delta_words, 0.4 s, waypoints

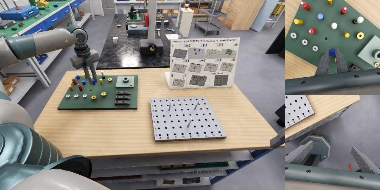R 429 351 127, 0 100 0, 86 0 -51, 128. L -284 475 588, 0 100 0, 73 0 68, 18. Base. Head 31 45. Camera 575, 0 71 71, 100 0 0

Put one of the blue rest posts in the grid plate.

R right 0 L right 155 up 22 near 45 ccw 2 close 18 B500500500
